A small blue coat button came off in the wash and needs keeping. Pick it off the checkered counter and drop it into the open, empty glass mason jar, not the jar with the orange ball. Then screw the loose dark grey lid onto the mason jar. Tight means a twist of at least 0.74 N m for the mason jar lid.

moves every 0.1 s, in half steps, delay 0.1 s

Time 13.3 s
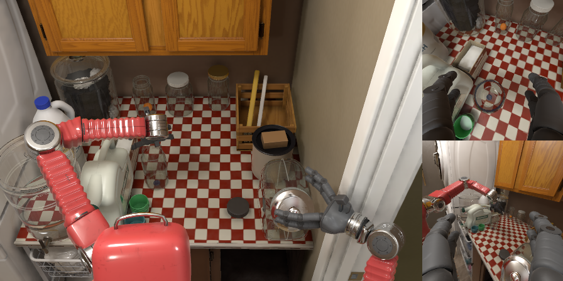C545 R553725419421507561560485579126t518426647i518574647m482574647r482426647e583785335 L444778527478578559594500535124t518570647i518430647m482431647r482570647e382717463

L567488462489480482500t500491500i500510500m500505500r500490500
L579496456488478479500t500494500i500504500m500505500r500497500
L587502452488474476500t500496500i500504500m500504500r500497500
L584510453487474478500t500503501i500505501m500507501r500495501
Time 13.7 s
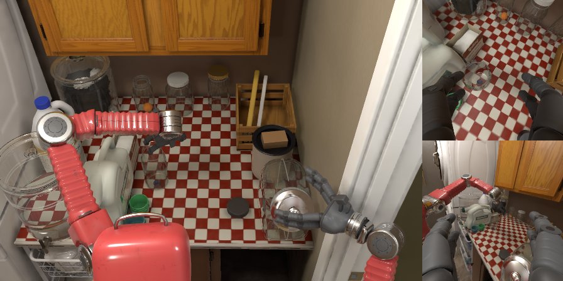C545 R553725419421507561560485579126t518426647i518574647m482574647r482426647e583785335 L459776519481584550587492548101t518559647i518441647m482440647r482559647e393711466

L582518456485474479500t500489501i500526500m500526500r500474500
L582528459485472479500t500501499i500501499m500501500r500500499
L582538463487472481500t500499499i500498499m500497500r500502499
L576544467487472481500i500487499m500487499r500512499
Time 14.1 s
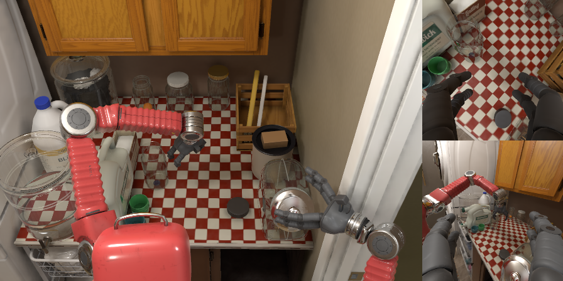C545 R553725419421507561560485579126t518426647i518574647m482574647r482426647e583785335 L478781509485592537573485566080t518552648i518456648m482456648r482545648e410705469

L574548467486472482500t500501499
L572552469485472484500
L571554470485472484500
L574554470483470485500
